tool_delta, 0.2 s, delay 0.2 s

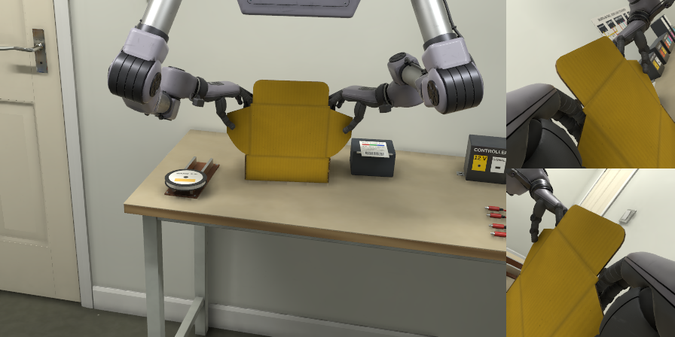R 242 594 1711, -42 87 26, -72 -50 48, 50, tips 15 15 125, 23 79 126, 5 79 125, -14 80 122, -35 80 109. L -18 594 1720, 44 87 24, -76 50 -42, 50, tips 15 -15 125, 23 -79 125, 5 -79 125, -14 -80 122, -35 -80 110. Base. Camera 777, 1 40 92, 100 -3 0

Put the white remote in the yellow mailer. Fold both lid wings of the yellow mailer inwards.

R496504503500518469499t500500500i500499500m500500500r500500500l500500500 L496495503500518530501t500500500i500500500m500500500r500500500l500500500 B500500500
